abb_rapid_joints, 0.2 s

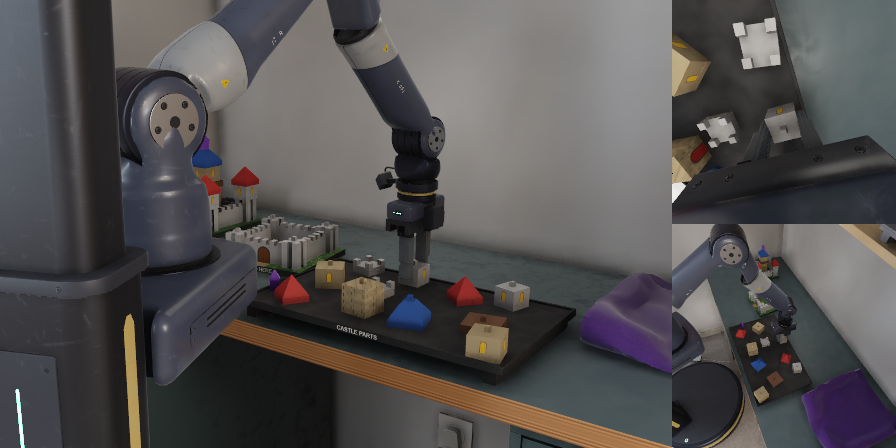R joints 32 61 79 0 40 -99, 483 -268 788, 0 0 -100, 91 -41 0, 37. Torso joints 527. Base. Camera -829 -439 1202, 94 22 -25, 23 -97 1
MoveAbsJ [32.4,60.7,78.6,0.3,40.4,-98.7], vmax, fine, tool0;
g_MoveTo 36.7;
Set_torso [526.7];
Set_base [0.0,0.0,0.0];

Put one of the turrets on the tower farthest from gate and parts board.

MoveAbsJ [32.4,60.4,78.8,0.3,40.5,-98.7], vmax, fine, tool0;
g_MoveTo 0.0;
Set_base [-0.1,0.0,0.0];
